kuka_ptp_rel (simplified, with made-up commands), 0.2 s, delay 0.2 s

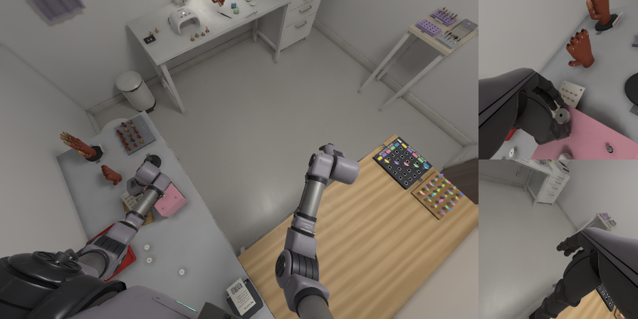R joints 20 -12 81 -12 -64 2, 597 -185 315, 0 0 -100, 100 0 0, 96, tips 15 -12 123, 26 105 124, 5 106 125, -16 106 122, -40 102 103. L joints -10 21 72 -9 -84 127, 233 536 135, -1 0 -100, 58 -82 0, 32, tips 15 -23 124, 23 -70 125, 5 -70 125, -11 -40 66, -27 -38 59. Torso joints 745. Base. Camera 212 21 1052, 34 14 -93, 38 -93 0

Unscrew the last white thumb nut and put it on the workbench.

L: GRIP(32.0)
